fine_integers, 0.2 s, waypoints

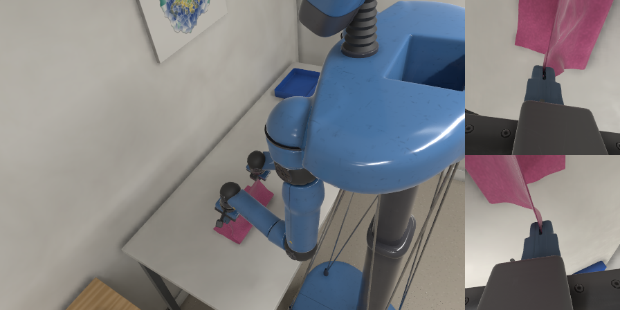R 466 -136 925, 27 -38 -88, 95 -1 30, 2. L 464 130 926, 29 -4 -96, -96 0 -29, 2. Base. Camera -194 735 2086, 50 -54 -68, -82 -55 -16
46576,-13624,92526,19410,18185,-813,186,46381,12994,92558,-20705,20843,-3476,192,0,0,0

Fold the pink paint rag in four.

48466,-13590,91101,19313,18082,-625,0,48347,13091,91031,-20555,20795,-3716,35,-19,24,-3
